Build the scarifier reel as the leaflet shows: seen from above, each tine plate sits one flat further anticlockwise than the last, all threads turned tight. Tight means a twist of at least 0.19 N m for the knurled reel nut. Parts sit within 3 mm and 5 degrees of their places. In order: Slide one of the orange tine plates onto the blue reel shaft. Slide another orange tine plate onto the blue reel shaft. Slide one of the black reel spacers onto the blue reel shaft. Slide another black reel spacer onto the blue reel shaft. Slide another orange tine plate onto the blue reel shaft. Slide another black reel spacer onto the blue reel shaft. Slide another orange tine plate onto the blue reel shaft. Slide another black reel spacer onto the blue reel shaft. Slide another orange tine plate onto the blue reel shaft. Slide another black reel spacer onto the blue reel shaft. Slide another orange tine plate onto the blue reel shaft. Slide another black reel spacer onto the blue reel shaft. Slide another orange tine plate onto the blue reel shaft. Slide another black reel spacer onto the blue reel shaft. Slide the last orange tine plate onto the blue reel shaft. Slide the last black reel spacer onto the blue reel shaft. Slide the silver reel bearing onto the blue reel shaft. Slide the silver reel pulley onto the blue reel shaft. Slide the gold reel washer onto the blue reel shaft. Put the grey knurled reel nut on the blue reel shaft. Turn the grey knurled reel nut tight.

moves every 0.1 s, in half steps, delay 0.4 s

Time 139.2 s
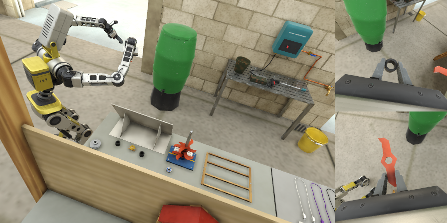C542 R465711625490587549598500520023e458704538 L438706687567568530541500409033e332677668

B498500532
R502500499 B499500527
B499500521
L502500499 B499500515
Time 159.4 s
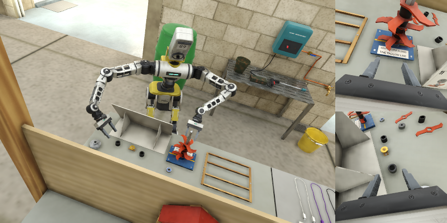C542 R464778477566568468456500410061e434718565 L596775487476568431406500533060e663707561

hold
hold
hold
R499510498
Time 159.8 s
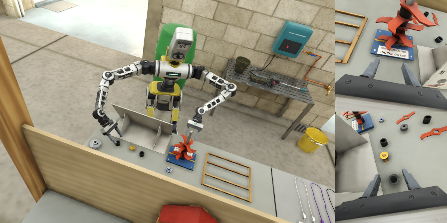C542 R473782473565568468456500410061e438720559 L596775487476568431406500533060e663707561

R497520499
R497530499
R497536499
R500530500
R500520500
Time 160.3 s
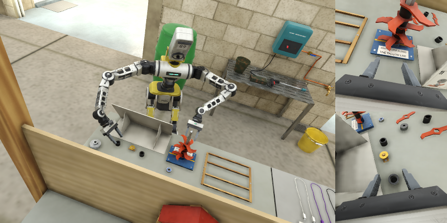C542 R473783473565568467455500411061e438721558 L596775487476568431406500533060e663707561

hold
R500502500
hold
hold
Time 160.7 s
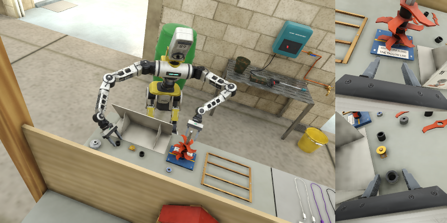C542 R472790473565568468455500410061e440724557 L596775487476568431406500533060e663707561

R500500500500500500460
R500500500500500500460
R500500500500500500460
R500500500500500500490
R500500500500500500490
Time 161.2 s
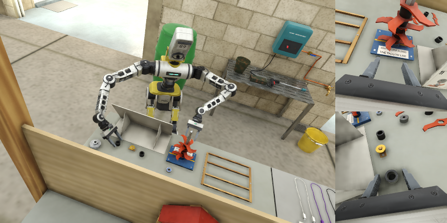C542 R473791473565568467455500410061e440725557 L596775487476568431406500533060e663707561

R500500500500500500490
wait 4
R497480499 L514494503500494500500
R493458500 L531488504500484500500
R472440501500502500500 L552480508500474500500e518490522
R448436500500504500500 L566474511500468500500e523486528
R441450500499506498500 L574470513500464500500e526488533
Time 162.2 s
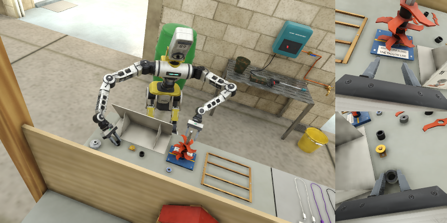C542 R473791473565568467455500410032e440725557 L596775487476568431406500533060e663707561

R450470499500506500500 L574470513500464500500e523490533
R468486499 L576472511500464500500e519488530
R486494500 L577472513502462499500
L575470514502462499500
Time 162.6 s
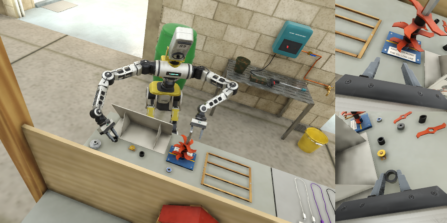C542 R466780473565568466454500411032e437720560 L606771488488568428401500516060e667705566

R500500500 L574470513500464500500
L576470511499464498500
L577470513499462498500
L575470514500462500500e505488516
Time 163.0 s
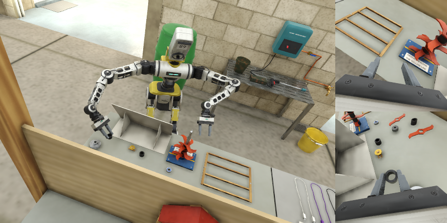C542 R459775473564568465452500412032e436718561 L623764491509568428401500487060e672703573

L575470514500462500500e504486514
L577470513500462500500e503488512
L577470513502464499500e507496515
L574470513502464499500e504494510
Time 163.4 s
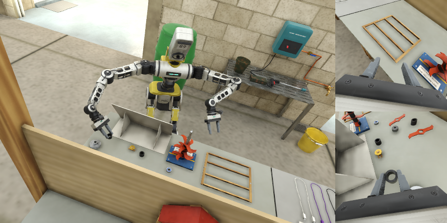C542 R459775473564568465452500412032e436718561 L640758494529568433408500460060e675702579

L573470515500462500500
L575468514499462498500
L575470514500462500500
L575470514500464500500
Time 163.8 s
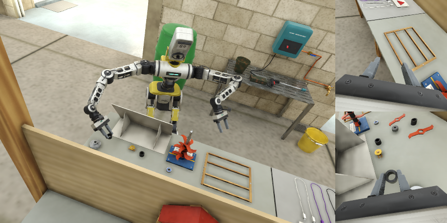C542 R459775473564568465452500412032e436718561 L657751497547568444423500436060e676700582

L572470514499464498500
L567472512502466499500
L557476512502470499500e494488490
L543482508499478498500e496488498
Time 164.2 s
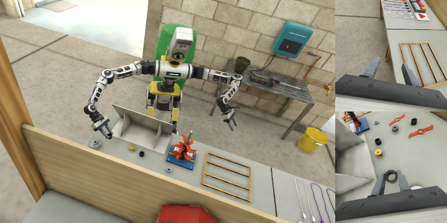C542 R459775473564568465452500412032e436718561 L674744500561569460445500416060e677699584

L528488506499488498500
L511494503500494500500
L503498501
hold
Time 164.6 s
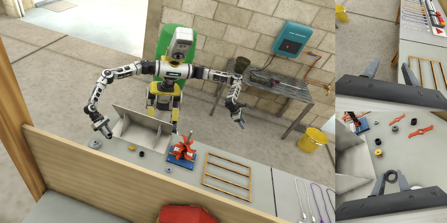C542 R459775473564568465452500412032e436718561 L689738503569568477468500405060e676697583

hold
R500498500
R500492500e500488500 L499492498e500492500
R500480500e500476500 L500478500e500478500
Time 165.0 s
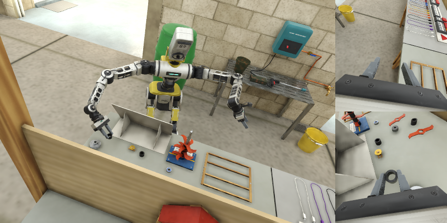C542 R459775473564568465452500412032e436718561 L692736504571568481475500403060e676696582

R500464500e498466501 L500464500e500466500
R500454500e498460504 L500454500e500462500
R500454500e499458503 L500454500e500460500
R500456500e498458501 L500458500e500458500
R500464500e500462500 L500464500e500462500
